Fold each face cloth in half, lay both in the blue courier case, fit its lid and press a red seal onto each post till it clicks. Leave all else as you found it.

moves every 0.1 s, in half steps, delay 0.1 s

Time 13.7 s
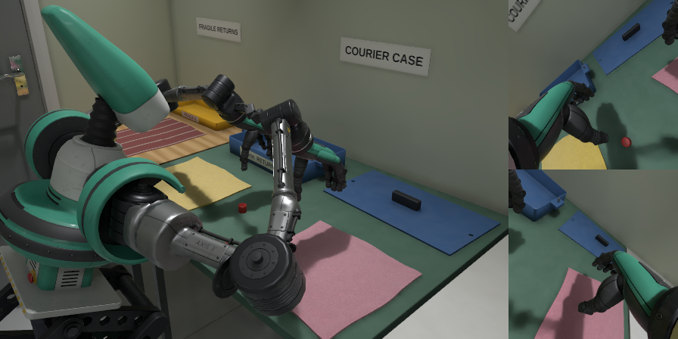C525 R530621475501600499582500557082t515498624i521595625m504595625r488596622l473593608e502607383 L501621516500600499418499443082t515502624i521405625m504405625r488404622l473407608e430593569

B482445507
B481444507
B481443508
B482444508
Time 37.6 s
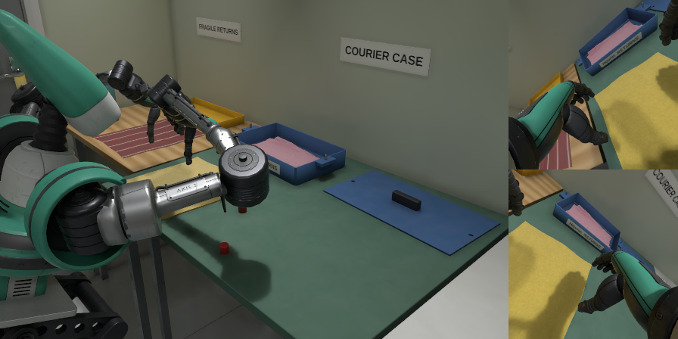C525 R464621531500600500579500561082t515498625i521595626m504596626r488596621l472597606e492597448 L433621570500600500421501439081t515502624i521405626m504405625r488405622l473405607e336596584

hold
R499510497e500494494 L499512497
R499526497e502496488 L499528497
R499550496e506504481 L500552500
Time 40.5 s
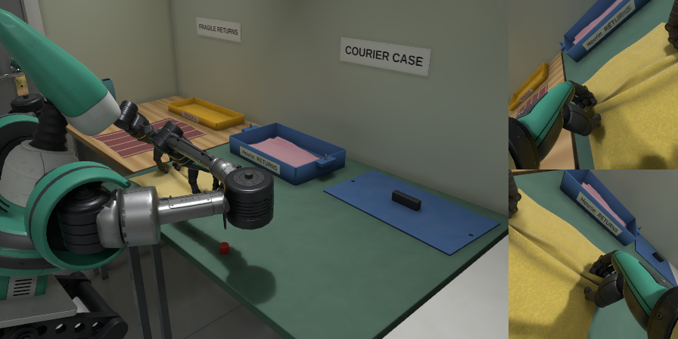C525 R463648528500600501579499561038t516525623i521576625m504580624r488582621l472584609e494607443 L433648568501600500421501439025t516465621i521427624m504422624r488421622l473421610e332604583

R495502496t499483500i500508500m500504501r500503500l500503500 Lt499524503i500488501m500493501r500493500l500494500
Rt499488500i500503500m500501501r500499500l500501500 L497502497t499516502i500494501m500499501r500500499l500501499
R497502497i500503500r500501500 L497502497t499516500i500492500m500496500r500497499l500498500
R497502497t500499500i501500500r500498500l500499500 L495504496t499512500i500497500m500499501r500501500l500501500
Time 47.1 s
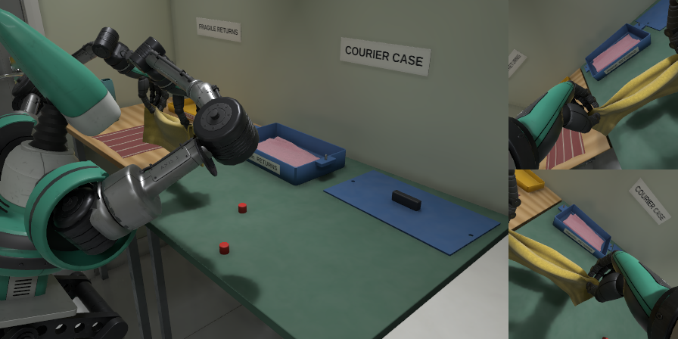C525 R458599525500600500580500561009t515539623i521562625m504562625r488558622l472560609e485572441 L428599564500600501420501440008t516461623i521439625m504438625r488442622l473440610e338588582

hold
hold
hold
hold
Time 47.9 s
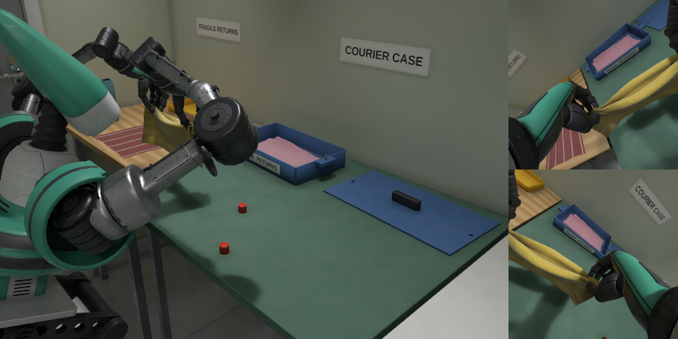C525 R458599525500600500580500561009t515539623i521562625m504562625r488558622l472560609e485572441 L428599564500600500420500440008t516461623i521439625m504438625r488442622l473440610e338588582

hold
hold
hold
hold
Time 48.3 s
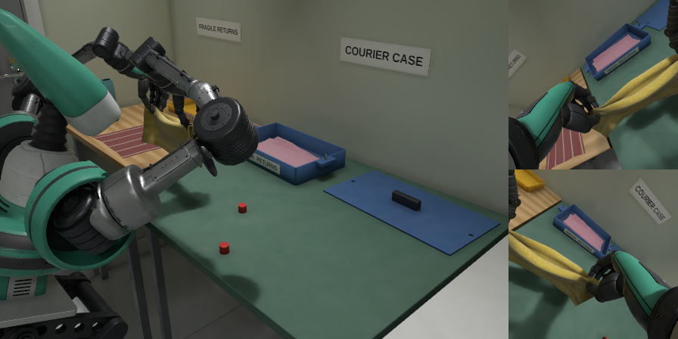C525 R458599525500600500580500561009t515539623i521562625m504562625r488558622l472560609e485572441 L428599564500600500420500440008t516461623i521439625m504438625r488442622l473440610e338588582

hold
hold
hold
hold
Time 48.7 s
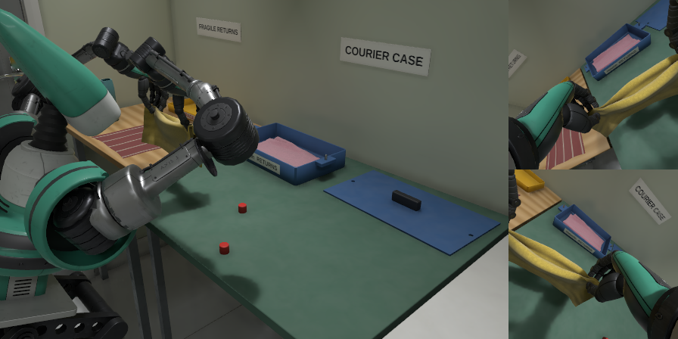C525 R458599525500600500580500561009t515539623i521562625m504562625r488558622l472560609e485572441 L428599564500600500420500440008t516461623i521439625m504438625r488442622l473440610e338588582

hold
hold
hold
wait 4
R511500506501500498500 L511500506501500498500
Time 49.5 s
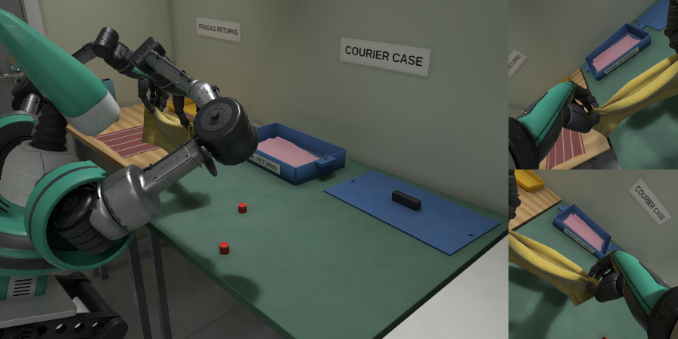C525 R458599525500600500580500561009t515539623i521562625m504562625r488558622l472560609e485572441 L428599564500600500420500440008t516461623i521439625m504438625r488442622l473440610e338588582

R525500515503500497500 L526500515503500497500
R550502528507500492500 L551502530507500492500
R571502539508500488500 L570502543508500488500
R583502547509500486500 L583502549509500486500
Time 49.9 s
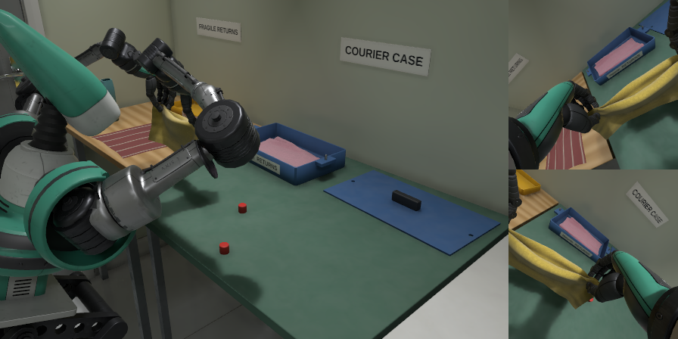C525 R467599530505600504579494561008t515539623i521562625m504562625r488558622l472560609e486574441 L437599569505600504420506440007t516461622i521439625m504438625r488442622l473440610e343588583

R588502551511502485500r500499500e506512502 L588502553511500485500
R588502551512502483500e506510502 L589502554512500483500e540500499
R591502550512500483500e504512506 L589502554514500484500
R588502551512500483500e506516508 L589500554514500484500
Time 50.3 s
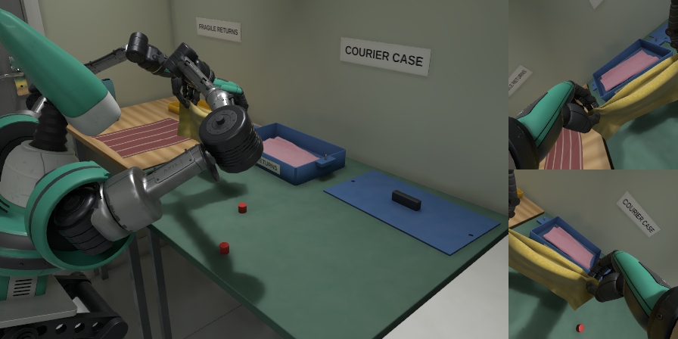C525 R486600541515598511578482559008t516539623i521562625m504562625r488558622l472560609e487576442 L456599580515598511421518441007t515461622i521438625m504438625r488442622l473440610e352588584

R590504552514502484500e506520513 L589504554512500483500
R590502552514502484500e505520516 L589502556512500483500
R588502551514500484500e502514520 L589504556512500483500
R588502551512500483500 L589502554513500481500
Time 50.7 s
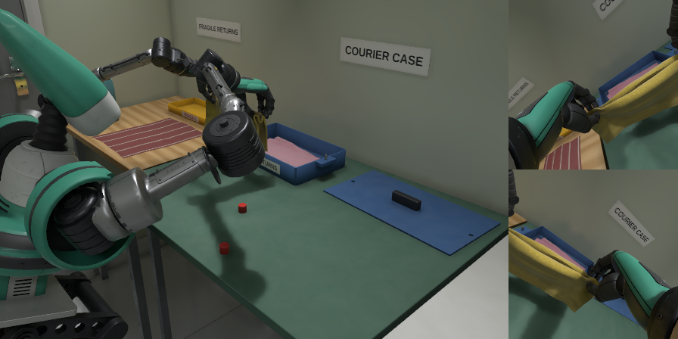C525 R502600550524596517577470557008t516539623i521562625m504562625r488558622l472560609e488579445 L472600590523596518423529443007t515461622i521438625m504438625r488442622l473440610e360588583

R590502552512500483500 L589502554515500482500
R590504552514502484500 L589504554514500484500
R590504552514500484500 L591504554512500483500
R590504552514500484500e491518539 L591504556512500483500e567510478
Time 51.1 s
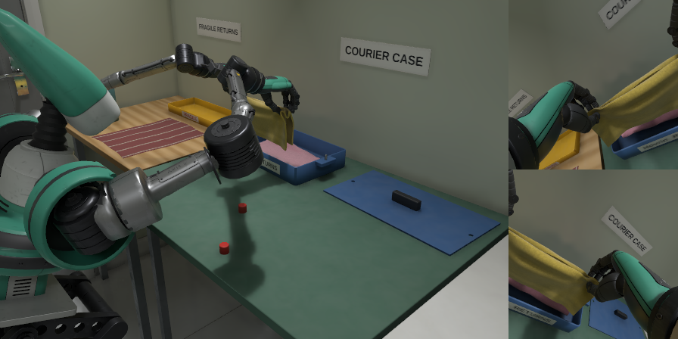C525 R523601563535590526572457554008t516539623i521562625m504562625r488558622l472560609e487584452 L493601602535590525427543446007t515461622i522438625m504438625r488442622l473440610e376591580

R590502552512500483500 L589502556515500482500e570508473
R588502553512502483500 L588500553515500482500e573510466
R584508550511502485500 L586506552512500483500
R574526544510500489500 L575524547508500488500
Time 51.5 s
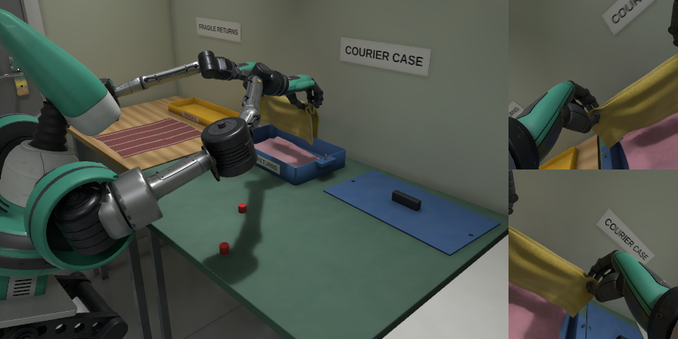C525 R541601573544584531568446550008t516539623i521562625m504562625r488558622l472560609e484588463 L512601613544584532432555451007t516461622i522438625m504438625r488442622l473440610e391593573

R559548537506500494500 L559548539
R538564526 L538564526
R518568515500500500500 L518568515500500500500
R502568501499500504500 L501568504499500504500
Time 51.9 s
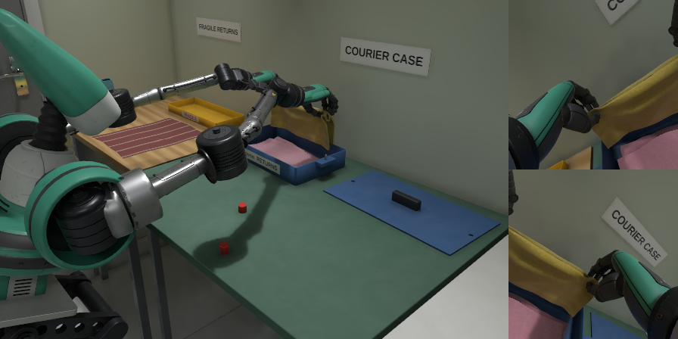C525 R550613579546583533567444549008t516539623i521562625m504562625r488558622l472560609e480596471 L520613619546583533433556451007t516461622i522438625m504438625r488442622l473440610e401599566

R491564495496500507500 L491564495496500507500
R486560487492500510500e513512487 L485562489493500508500
R480558485491500514500 L479558487492500512500e481510519
R475554479489500515500 L474556485489500515500
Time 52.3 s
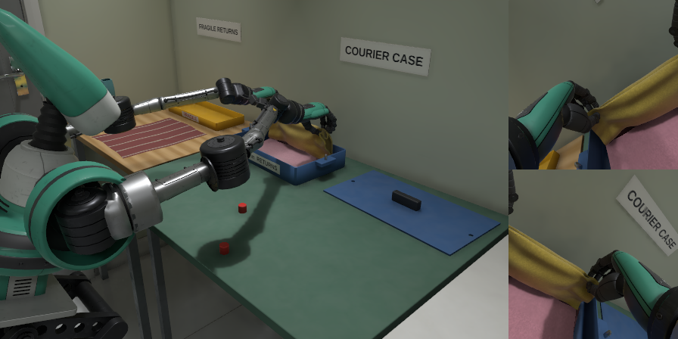C525 R547626577540587529570450551008t516539623i521562625m504562625r488558622l472560609e483599469 L518626617540587529430550449007t516461622i522438625m504438625r488442622l473440610e398604569

R472552478488500517500 L470548481485500518500
R470544475487500519500 L467544478485500518500
R467538474485500518500 L464538475487500519500
R465530471485500518500 L462532474487500519500
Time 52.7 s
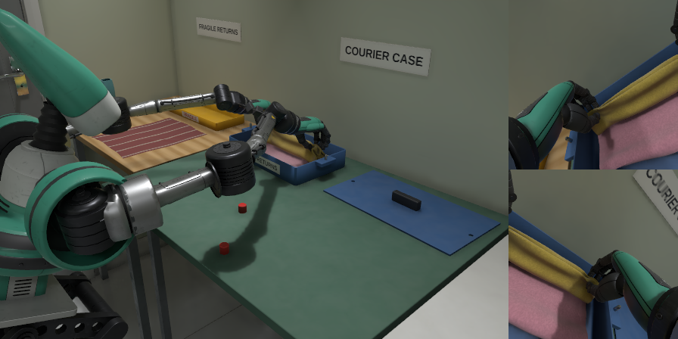C525 R541636572529593521575464555008t516539623i521561625m504562624r488557622l472560609e485601465 L511636612529593521425536445007t516461623i522439624m504438625r488442622l473440610e394605573

R462524470485500518500 L461524472485500518500
R462520470487500519500e509492480 L459520471485500518500
R462518470487500519500 L461518472488500517500
R468512476489500515500t500500499i499499500m500501500r500503500l500503501 L468512476489500515500t500500499i499500500m500499500r500497500l500497500
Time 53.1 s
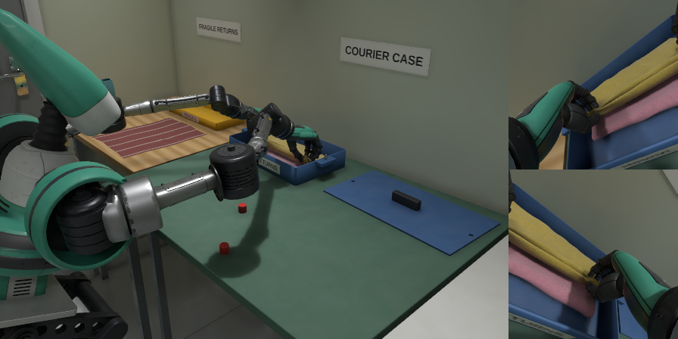C525 R532641566517598513579478558008t516538623i521561625m504562624r488557622l472560609e487600461 L503641606518598513421522443007t516461623i522439624m504438625r488442622l473440610e390605575

R477510481492500510500t499492501i500505501m500505501r500509500l500508501 L476510483492500512500t500509501i499495500m500494500r500491500l500492500
R488506492496500505500t499486501i500509501m500508501r500509499l500511500 L488504492t499514502i500491501m500492501r500492499
Rt499487501i500509500r500509500l501508500 Lt499514502i500491501m500493501r500491499l500492500
Rr500506500l501506499 Lt500508501i500495501r500494500l500493500
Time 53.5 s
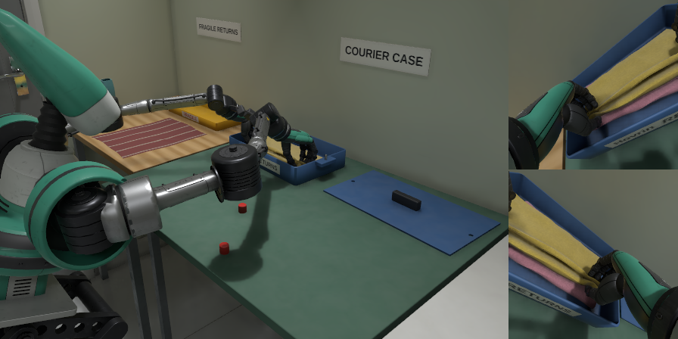C525 R529643563513599509580484558027t515526624i521569625m504569625r488567621l472570609e488600460 L499642604513599509420516442027t515474624i521431625m504431625r488434621l473432610e388605576

R498498499t500497500i500502500l500503500 Lt500503500
hold
Lr500499500
R500498500i500499500
R500492500 L498492499
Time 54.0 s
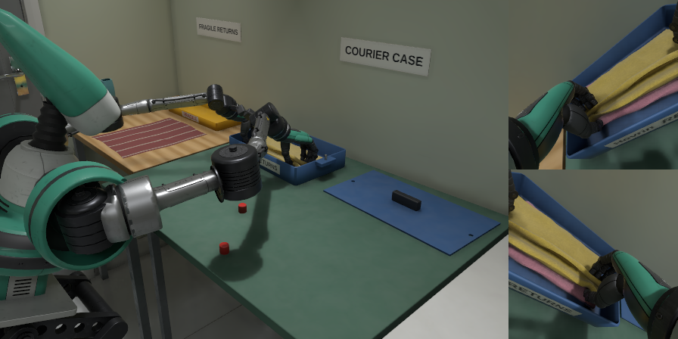C525 R529642563513599509580484558032t515523624i521571625m504570625r488571622l472573609e488600460 L499642604513599509420516442032t515477624i521430626m504430626r488429622l473427610e389605576

R500482500 L498482499
R498462499 L499462497
R495442496 L495442496
R484428486 L484428486e488464504
